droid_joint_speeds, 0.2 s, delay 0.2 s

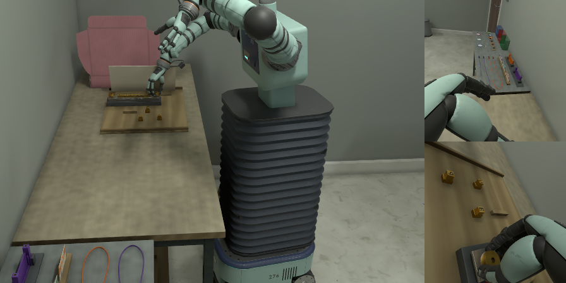R joints 13 84 -29 120 73 -43 28, 410 -332 61, -1 0 -100, 88 47 -1, 18, tips 12 24 104, 18 53 106, 4 55 105. L joints 122 76 -78 123 129 -137 -132, 484 235 458, 76 -17 -63, -2 -97 24, 81, tips 13 10 103, 18 -89 104, 3 -89 105. Torso joints 241. Base. Camera 718 1663 860, -24 -85 -46, -96 26 2

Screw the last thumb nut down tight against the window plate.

[0.24, -0.69, -0.06, 0.24, -0.23, -2.15, 2.43, 0.96, 0.000, 0.000, 0.000, 0.000, 0.000, 0.000, 0.000, 0.000, 0.000, 0.00, 0.00, 0.00, 0.00, 0.00, 0.00, 0.00, 0.00, 0.000, 0.000, 0.000, 0.000, 0.000, 0.000, 0.000, 0.000, 0.000, 0.000, 0.000, 0.000, 0.00]
